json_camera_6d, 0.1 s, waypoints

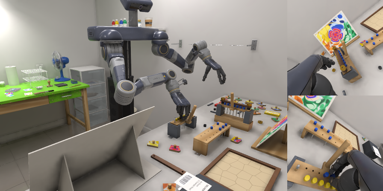R 215 118 1021, 1 96 30, 53 25 -81, 3, tips 15 37 124, 24 54 125, 6 56 125, -10 42 56, -22 41 51. L 432 -92 1170, 0 96 29, -71 -20 67, 96, tips 15 12 123, 21 -106 124, 4 -106 125, -13 -107 122, -28 -104 102. Base. Camera 509, -1 -96 -29
{"right": {"position": [0.215, 0.118, 1.021], "rotation": [0.847, -0.163, 0.507, 0.532, 0.246, -0.810], "gripper": 0.003, "thumb": [0.015, 0.037, 0.124], "index": [0.024, 0.054, 0.125], "middle": [0.006, 0.056, 0.125], "ring": [-0.010, 0.042, 0.056], "little": [-0.022, 0.041, 0.051]}, "left": {"position": [0.432, -0.092, 1.170], "rotation": [-0.701, 0.211, -0.681, -0.713, -0.201, 0.671], "gripper": 0.096, "thumb": [0.015, 0.012, 0.123], "index": [0.021, -0.106, 0.124], "middle": [0.004, -0.106, 0.125], "ring": [-0.013, -0.107, 0.122], "little": [-0.028, -0.104, 0.102]}, "base": [0.000, 0.000, 0.000]}

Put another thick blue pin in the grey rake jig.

{"right": {"position": [0.215, 0.115, 1.020], "rotation": [0.851, -0.163, 0.499, 0.525, 0.242, -0.816], "gripper": 0.004, "thumb": [0.015, 0.036, 0.124], "index": [0.024, 0.055, 0.125], "middle": [0.006, 0.058, 0.125], "ring": [-0.010, 0.042, 0.056], "little": [-0.021, 0.040, 0.052]}, "left": {"position": [0.432, -0.092, 1.170], "rotation": [-0.707, 0.212, -0.674, -0.707, -0.195, 0.680], "gripper": 0.096, "thumb": [0.015, 0.012, 0.123], "index": [0.021, -0.106, 0.124], "middle": [0.004, -0.106, 0.125], "ring": [-0.013, -0.107, 0.122], "little": [-0.028, -0.104, 0.102]}, "base": [0.000, 0.000, 0.000]}
